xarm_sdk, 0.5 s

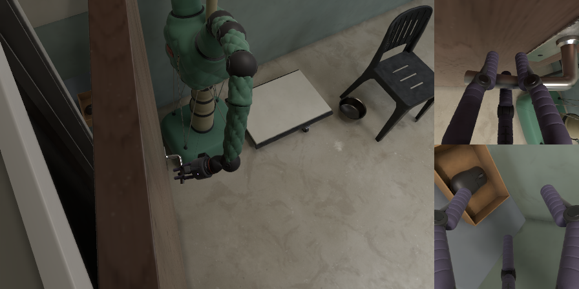R 545 -74 955, 76 5 -65, 64 4 76, 83. L 449 586 997, 69 -43 -58, 5 -77 63, 23. Camera 634 1075 2230, -28 -38 -88, -86 50 6
right.set_servo_cartesian([544.7, -73.7, 955.0, 130.2, 0.1, 93.9])
right.set_gripper_position(695)
left.set_servo_cartesian([449.3, 586.1, 997.3, 132.8, -30.6, 32.8])
left.set_gripper_position(193)

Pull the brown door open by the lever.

right.set_servo_cartesian([544.6, -73.1, 955.0, 130.2, 0.1, 93.9])
left.set_servo_cartesian([343.6, 647.6, 1010.8, 143.7, -40.3, 16.0])
left.set_gripper_position(0)
